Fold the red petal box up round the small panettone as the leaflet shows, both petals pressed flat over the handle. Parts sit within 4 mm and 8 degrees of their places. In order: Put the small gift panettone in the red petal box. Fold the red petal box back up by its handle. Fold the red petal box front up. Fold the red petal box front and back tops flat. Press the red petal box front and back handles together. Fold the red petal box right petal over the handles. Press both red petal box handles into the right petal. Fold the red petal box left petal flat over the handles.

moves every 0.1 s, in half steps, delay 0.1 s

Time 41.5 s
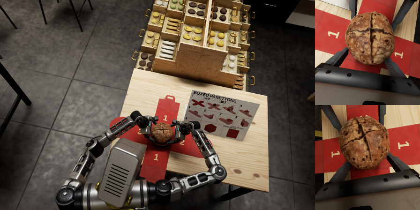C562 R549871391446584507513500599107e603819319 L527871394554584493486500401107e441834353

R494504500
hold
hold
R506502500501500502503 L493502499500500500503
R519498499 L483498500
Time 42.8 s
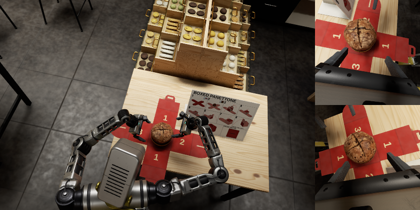C562 R555850396447583518531499595110e604815317 L512852385562578491476508403110e424835356

R487494544501538502500 L457530418514526477500
R487496544503538503500 L462542416515524479500
R487496542503538503500e496496512 L473554416516520481500
R488496541503538501500 L485564420519516484500e452568433
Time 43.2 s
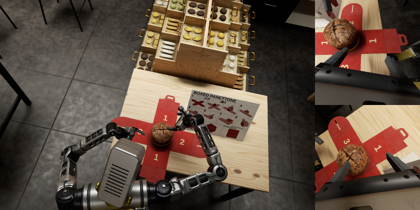C562 R552849407455582536560499580107e603815321 L503861365573567488461526412110e403854343

R488496541503538501500 L496572426520512486500
R488498541501538502497 L505578431519508488500
R490494540501540502500 L511578435520506490500
R490494540503540501500 L510574438520506490500
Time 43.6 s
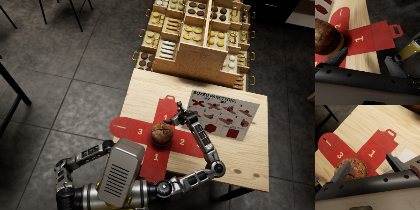C562 R550848415465581547578499562104e601816325 L503875352578562492458542419110e398864332

R488496541503538503500 L508560449514504492500
R489498543503538503497 L504542466509502496500
R493502546501538502500 L502522484506502498500
R495504547501538502500
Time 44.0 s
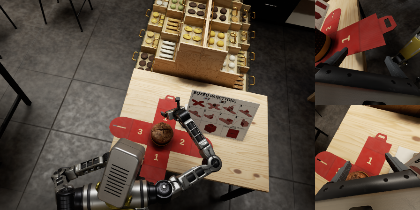C562 R548847424479580557593499537101e598817332 L504887342581559496459552425110e394871320

R497510551503538501500 L500500500
R501518556505538502494
R504530565505536502500e462508545
R509542572504534500495
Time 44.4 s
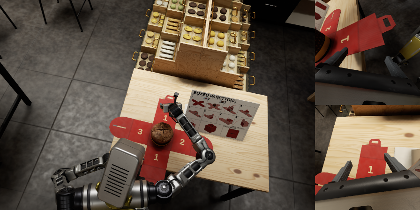C562 R548851438496578563600500505095e589820344 L504887342581559496459552425110e394871320

R514552578506530500500
R521564580506524500496
R526568580508520499500
R524566577508518499500
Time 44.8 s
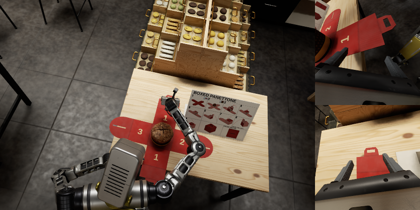C562 R551862453508576565599500488086e580823352 L504887342581559496459552425110e394871320

R518552562506514500500
R513538542504510500500
R508520520
R504506505500500500497
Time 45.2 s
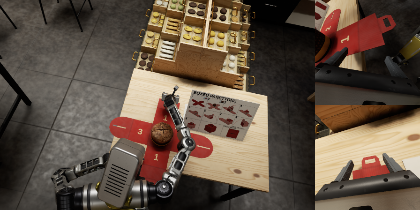C562 R554873465515573567598501478086e567828359 L504887342581559496459552425110e394871320

R500500500500500500497
hold
R500500500
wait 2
R503520501
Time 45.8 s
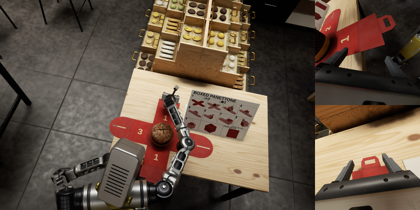C562 R555873465515573567598501478083e567828360 L504887342581559496459552425110e394871320

R503542501
R502550499499498498500
R500542500
R500530500
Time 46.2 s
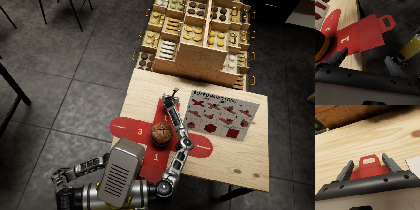C562 R555880465515573567598500478083e565831359 L504887342581559496459552425110e394871320

R500522500
R500512500
R500506500500500500497
hold
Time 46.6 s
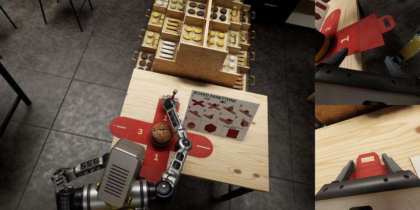C562 R555884465515573567598500479083e564833360 L504887342581559496459552425110e394871320

hold
R500508500498500501497
hold
R500508500500500500497
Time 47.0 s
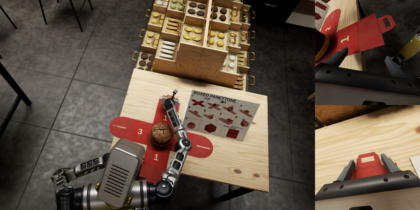C562 R555884465515573567598500479078e564833359 L504887342581559496459552425110e394871320

hold
R500508500498500501497
hold
R500508500498500501497
